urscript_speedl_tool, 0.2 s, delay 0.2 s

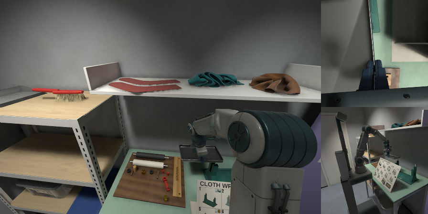R 230 544 469, 24 97 -2, -2 -1 -100, 3. Base. Camera 806, 0 42 91, 100 0 0

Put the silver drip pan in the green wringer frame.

speedl(in_tool([0.281, -0.002, 0.056, -0.02, 0.00, -0.06]), a=5)
rq_move(255)
set_base([0.000, 0.000, 0.00])
